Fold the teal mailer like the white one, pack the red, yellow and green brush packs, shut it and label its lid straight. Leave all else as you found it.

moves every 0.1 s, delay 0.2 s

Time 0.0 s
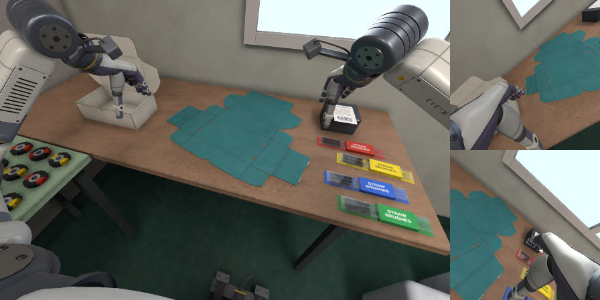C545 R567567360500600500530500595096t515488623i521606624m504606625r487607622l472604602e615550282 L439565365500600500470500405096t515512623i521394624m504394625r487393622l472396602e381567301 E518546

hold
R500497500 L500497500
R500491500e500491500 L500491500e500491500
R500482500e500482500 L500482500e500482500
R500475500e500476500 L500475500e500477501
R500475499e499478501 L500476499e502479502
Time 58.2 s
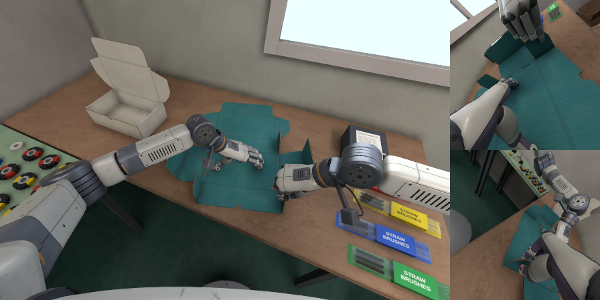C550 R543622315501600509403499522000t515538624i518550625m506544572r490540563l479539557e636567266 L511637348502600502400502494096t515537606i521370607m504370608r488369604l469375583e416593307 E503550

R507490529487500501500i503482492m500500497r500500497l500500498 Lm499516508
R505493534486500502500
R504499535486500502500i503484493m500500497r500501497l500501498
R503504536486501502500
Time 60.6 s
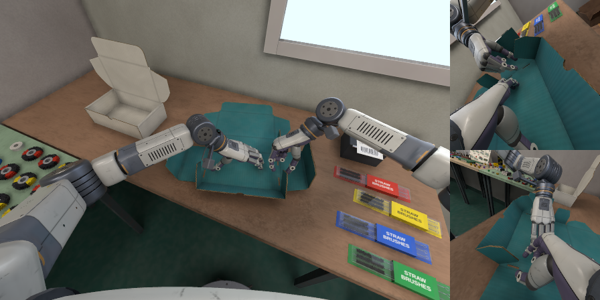C550 R546625341495591459402504522017t515524624i515569625m506544570r490541562l478540556e618574292 L511637348502600502400502494096t516536606i521370607m505369608r488369604l469375583e416593307 E503550

R500499503m500500502r500500502
R501487507502500500500m500500502r500500502l501500502e501491503
R501474512504500499500m500500502e502485504
R502469516506500499500m500500502r500499501e502483505
R503473520508500499500
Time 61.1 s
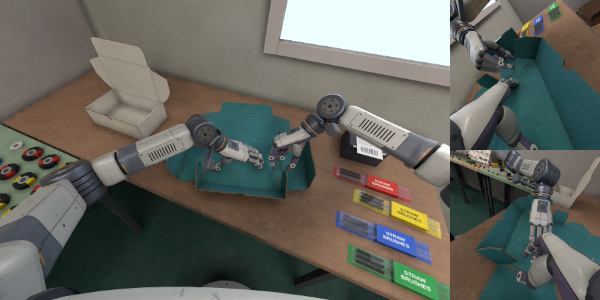C550 R546622343495592461402504522016t515525624i515569625m507543573r490541565l478539559e618572292 L511637348502600502400502494096t515537606i521370607m504370608r488369604l469375583e416593307 E503550

R505483529512499499500 Lt500495503
R506494538516499498500
R506499542518500498500
R506499543519500498500
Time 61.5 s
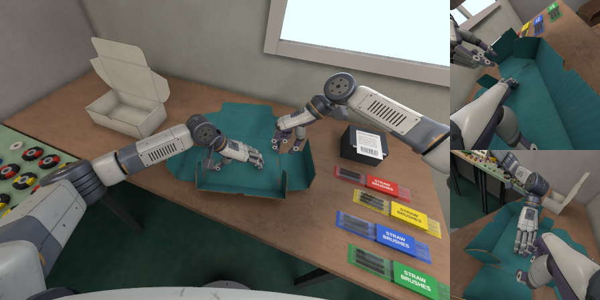C550 R548612353497597475402502522016t515525624i515569625m507543574r490540566l479540559e618567294 L511637348502600502400502494096t515537605i521370607m504370608r488369604l469375583e416593308 E503550

R507499542519500497500 Lt499496504
R506500539517500497500
R504501526511500499500 Lt499496503m499516509
R501502511
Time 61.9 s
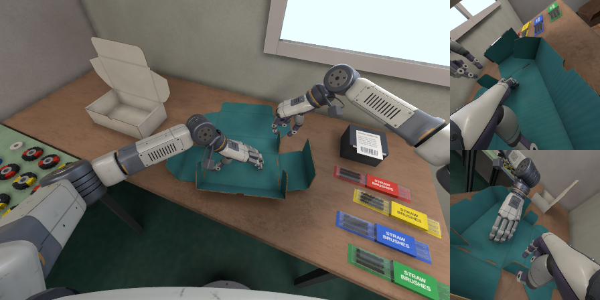C550 R551611371500600502402500522016t515525624i515569625m507543574r490540566l479540559e615566298 L511637348502600502400502494096t515537605i521370607m504370608r488369604l469375583e416593307 E503550

hold
hold
R500509503t500505500i500496500e500499500
R500516504
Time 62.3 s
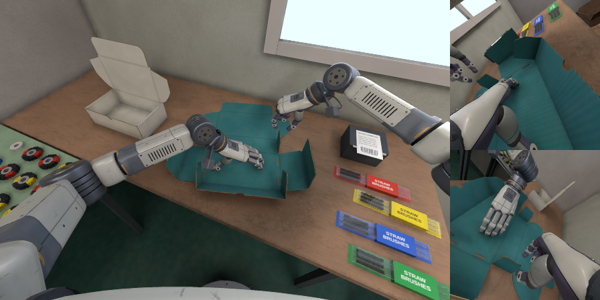C550 R551611376501600509402499522016t515525624i515569625m507543574r490540566l479540559e613567299 L511637348502600502400502494096t515536605i521370607m504370608r488369604l469375583e416593307 E503550

R500520505t500505500i500495500 Lt500497503
R499520504t500504500i500495500
R499520504t500504500i500495500
R500518504t500504500i501495500
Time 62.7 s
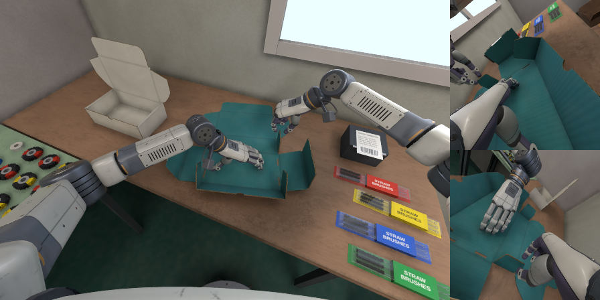C550 R551617376501600509402499522008t515530624i515564625m507543574r490540566l479540559e613568299 L511637348502600502400502494096t515537605i521370607m504370608r488369604l469375583e416593307 E503550

R500512503t500504500i501495500 Lm500516508
Rt500504500i501495500
R500502502t500504500i500495500
Rt500504500i500495500
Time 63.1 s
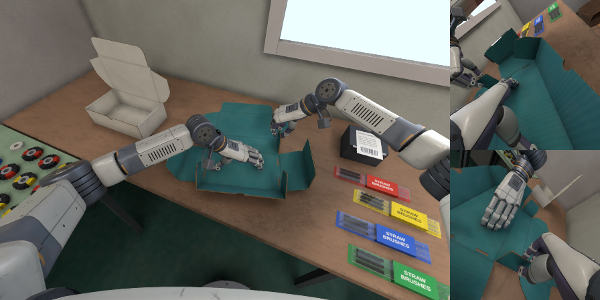C550 R550622377501600509402499522000t515535624i516558626m507543574r490540566l479540559e611571299 L511637348502600502400502494096t515537605i521370607m504370608r488369604l469375583e416593307 E503550

Rt500505500i501495500
Rt500501499i501498499
Rt500507497i501492497m500500499r500500499l500500499 Lm499515508
R501502501501499499500t501515494i502486494m500500497r500500497l500500497 Lt500496503
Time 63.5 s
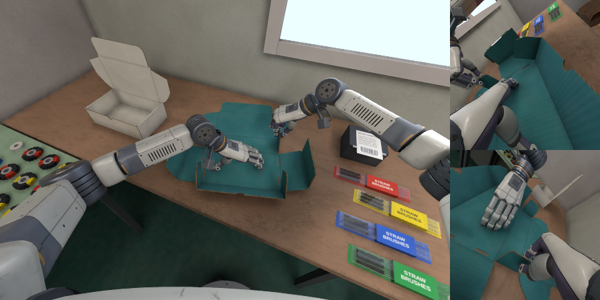C550 R550622377501600509402499522000t515539625i517554626m507543574r490540566l479540559e611571299 L511637348502600502400502494096t515537605i521370607m504370608r488369604l469375583e416593307 E503550

R503497491507500499500t503521492i503485493
R505492481514500498500i503487494m500500497r500500497l501501498 Lm499515507
R503491472518500498500i502488494m500500497r500500497l501501498 Lt500496503
R497495470518500498500m500500497l501501498
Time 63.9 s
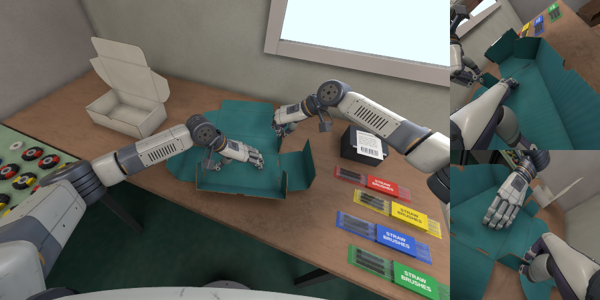C550 R551621375502599516402499522000t514537625i517549625m507543571r490540563l478540557e614571297 L511637347502600502400502494096t515537605i521370607m504370608r488369604l469375583e416593307 E503550

R494501468517500498500i503486493m500500497r500500497l500500498
R493507468517499498500t504517493i503483492m500500497l500500498e522498468
R494513468518499498500t505516494i503482492m500500497r500501497l500500498
R494518470518500498500
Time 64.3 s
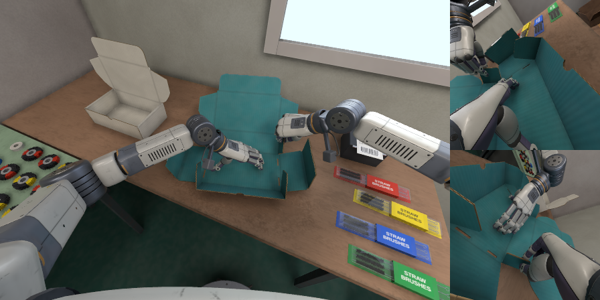C550 R551618364505590543402496521000t513541623i518553626m507543567r490540560l479541554e626570283 L511637348502600502400502494096t515537605i521370607m504370608r488369604l469375583e416593307 E503550

R495524473517500498500t506515494i499482491m500501497r500501498l500501498
R496526477516499498500
R499520486509499499500
Rt508516494i503483492m500501499r500502499
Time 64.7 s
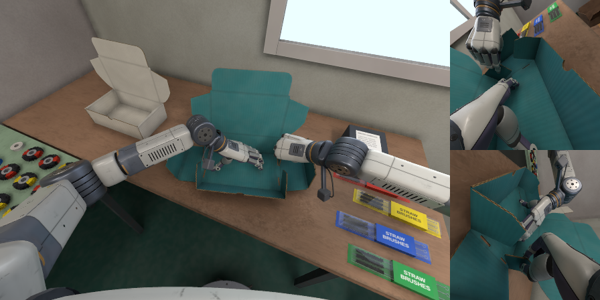C550 R548622354508575566402493519000t512541623i516553625m507544564r490541557l478541552e632573271 L511637348502600502400502494096t515537605i521370607m503370608r488369604l469375583e416593308 E503550

hold
Lm500514508
Rt508516494i498481492 L496511500t501494506i500507506m500514509r500506505l502505506
L496493501t500487511i500513510m500514511r500512510l503510511
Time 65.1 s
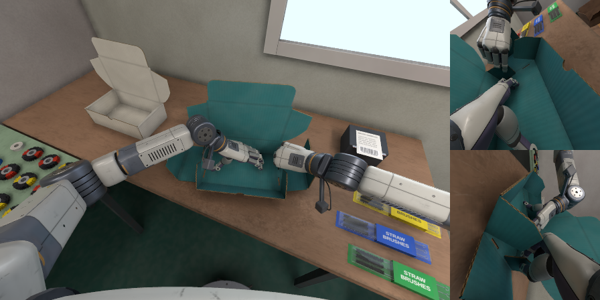C550 R548624352507570571402492518000t514541623i523552625m507545563r490543556l478542551e632577266 L511637348502600502400502494096t515537605i521370607m504370608r488369604l469375583e416593307 E503550

L497471501i500514510m500514510r500512510l502510511
Rt510516494i501482492 L499454502t500491507i500512508m501514509r500512508l501510509
L500445502t500495503i500505503m500504503r500505504l500505504
L499451501498499501500t500496502i500503502m500504503r500504503l500502502
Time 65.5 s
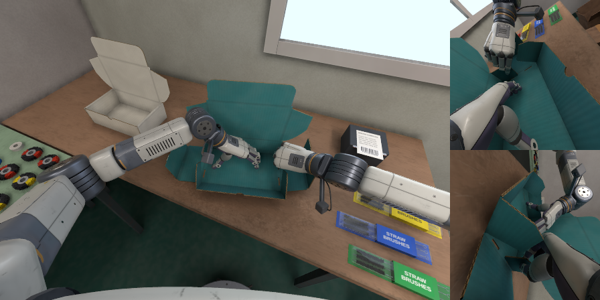C550 R548624351507571570402492518000t512540623i518552626m507545563r490543556l478542551e633577265 L510629347499600500400499494096t515525615i521383617m504382618r488381614l472385594e416590308 E503550

Rt512517493i503484492 L498457501497497499500t500496502
L496473499494492497500t500500501i500503502m500502501
L493487498492487495500t500505497i500501500
L491495497490485494500t500500499
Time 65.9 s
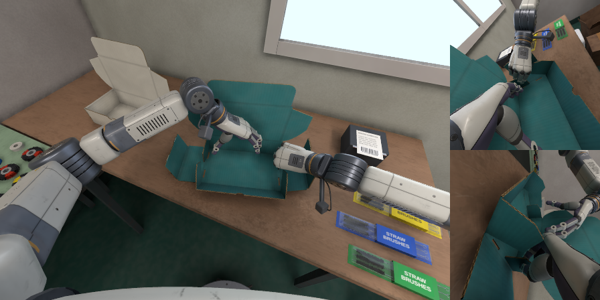C550 R548624351507571570402492518000t513541623i516552625m507545563r490543556l478542551e632577265 L509609347499600498400499491096t515520619i521387620m504387622r488386618l472390598e416582313 E503550

L490495497490485493500t500497501
L490495498490485493500t501496502i500499500
L491495497490486494500
L491495497490486494500e483502489
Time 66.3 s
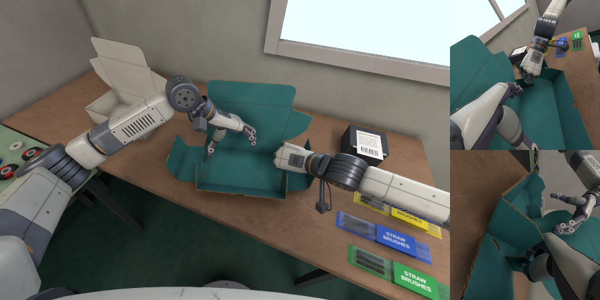C550 R548625351507571570402492518000t513541623i517553625m507545563r490543556l478542551e632577265 L506606345510598485405505469096t515520619i521388620m504388622r488387618l472389598e410583310 E503550

L491495496490485493500
L490495497491485493500t499500500
L490495497491485494500
L491495497490486494500
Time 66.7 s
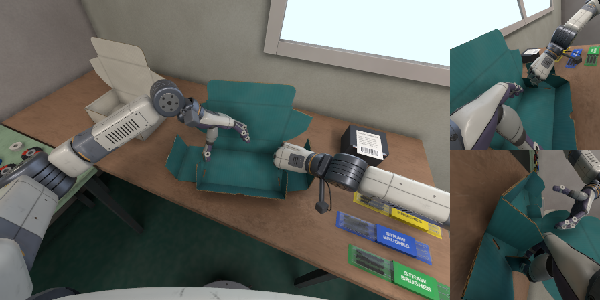C550 R548625351507571570402492518000t513541623i517553625m507545563r490543556l478542551e632577265 L503603343524594475415508448096t516518619i521388620m504388622r488387618l472389598e403584305 E503550

L491496496490486494500
L491497498490485494500
L491499500490485494500
L492502504491485494500
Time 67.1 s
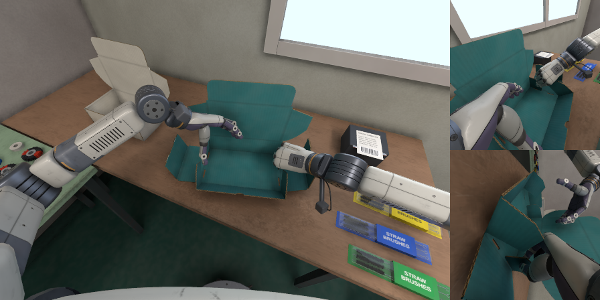C550 R548625351507571570402492518000t513541623i517553625m507545563r490543556l478542551e632577265 L499601341539587469429507430096t515518619i521388620m504388622r488387618l472389598e396586299 E503550

L492504506491485494500
L492504506490486493500
L492504506490486493500
L492505506490485494500
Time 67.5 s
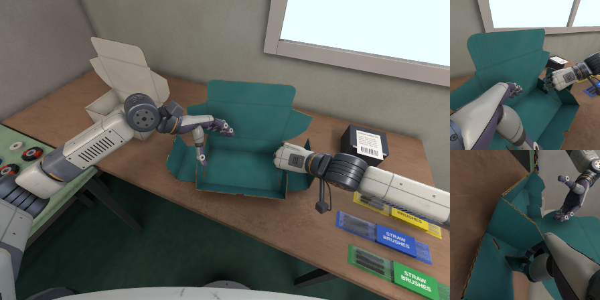C550 R548625351507571570402492518000t513541623i517553625m507545563r490543556l478542551e632577265 L496601342553578468446502416096t515518619i521388620m504388622r488387618l472389598e392588293 E503550

L492505506491485494500
L492505507491485494500
L492505506490486494500
L493504506490485493500
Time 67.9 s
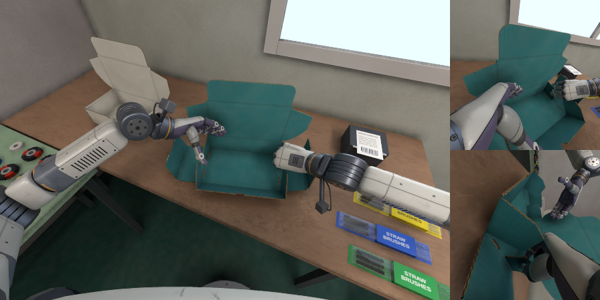C550 R548625351507571570402492518000t513541623i517553625m507545563r490543556l478542551e632577265 L493602345567568471466494406096t515518619i521388620m504388622r488387618l472389598e388590288 E503550

L493504505491486494500
L495503503495491496500
hold
hold
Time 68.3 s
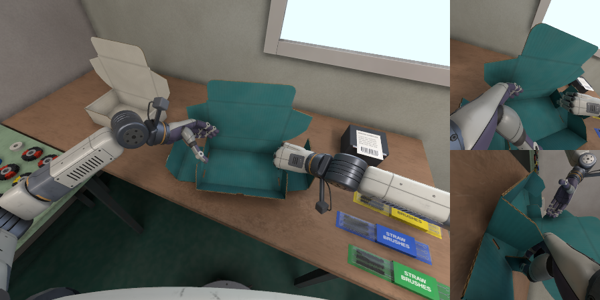C550 R548625351507571570402492518000t513541623i517553625m507545563r490543556l478542551e632577265 L490603347578558477484483403096t515518619i521388620m504388622r488387618l472389598e386592283 E503550

hold
hold
L501510501
L501519501
L501520501499500500500
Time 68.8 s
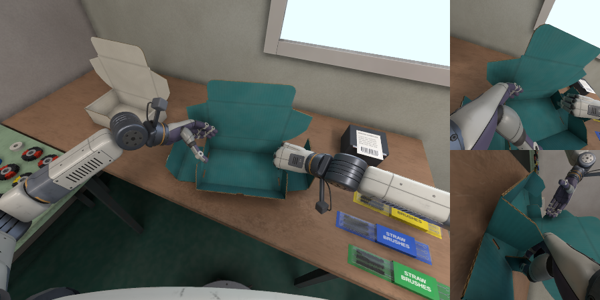C550 R548625351507571570402492518000t513541623i517553625m507545563r490543556l478542551e632577265 L490603347579557478485483402096t515518619i521388620m504388622r488387618l472389598e386592282 E503550

L500517501
L500515501
L500513501
L500510500
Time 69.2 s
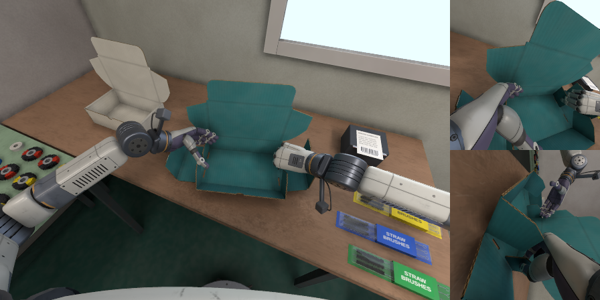C550 R548625351507571570402492518000t513541623i517553625m507545563r490543556l478542551e632577265 L490611347579557478485483403096t515518619i521388620m504388622r488387618l472389598e386594280 E503550

Lr497499499l500499500
L499506501
Ll500501500
Rt509512496i502488496 Lr495498499l500499499
Rt503504499i501496499
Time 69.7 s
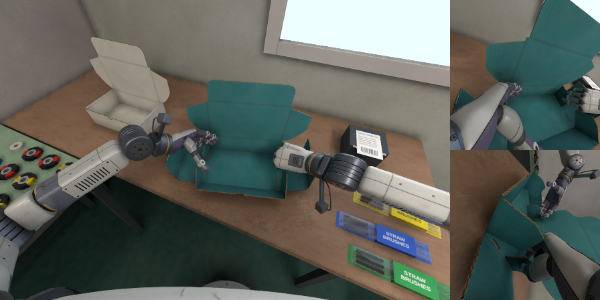C550 R548625351507571570402492518000t514541623i517553625m507545563r490543556l478542551e632577265 L490613347579558479485485402096t515518619i521388620m504388622r492388618l472390598e387595280 E503550

Rt500499500i500501500 Ll499498498
Rt500497500i499503500 Lr494497500
Rt500495500i499504499
Rt501485500i499514499m500499505r500500503l500498504 Lr493497500
Rt501488501i499512500m500499504r500499504l500499503 Lr492497499l499497498
